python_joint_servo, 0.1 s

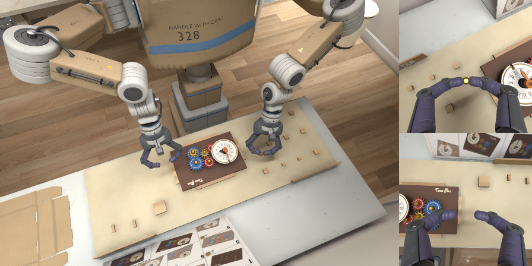R joints 119 37 -125 122 -60 -17 -100, 440 -267 947, 44 0 -90, 0 -100 0, 30, tips 0 -24 130, 0 23 130. L joints 103 8 -120 92 -46 -15 -121, 504 59 900, 46 -21 -86, -42 -91 0, 8, tips 0 13 131, 0 -11 131. Torso joints 498. Base. Camera 704 -230 1651, -42 13 -90, 34 94 -2
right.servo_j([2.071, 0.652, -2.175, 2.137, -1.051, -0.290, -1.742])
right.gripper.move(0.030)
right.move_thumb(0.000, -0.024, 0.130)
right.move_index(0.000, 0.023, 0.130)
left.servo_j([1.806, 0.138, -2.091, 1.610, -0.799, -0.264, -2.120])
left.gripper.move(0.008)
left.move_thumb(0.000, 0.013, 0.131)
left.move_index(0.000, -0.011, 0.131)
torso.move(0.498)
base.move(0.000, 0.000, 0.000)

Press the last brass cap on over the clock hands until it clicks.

right.servo_j([2.071, 0.652, -2.175, 2.136, -1.050, -0.289, -1.743])
left.servo_j([1.836, 0.016, -2.026, 1.617, -0.902, -0.264, -1.982])
left.gripper.move(0.000)
left.move_thumb(0.000, 0.004, 0.125)
left.move_index(0.000, 0.003, 0.123)
